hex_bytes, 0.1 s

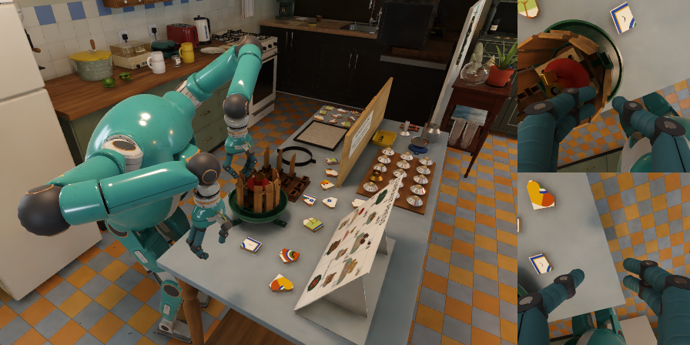R -113 618 571, 0 100 0, -71 0 -71, 45, tips 0 -32 145, 12 31 147, -12 31 147. L -53 598 868, 3 100 2, -86 4 -51, 18, tips 0 18 145, 12 -17 146, -12 -17 146. Base. Camera 803, 1 57 82, 100 -1 0

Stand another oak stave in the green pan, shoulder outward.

800800800800800800A478008008008008008008008008007BB77C79A7F881470BD9E800800800800800800800800800800800800
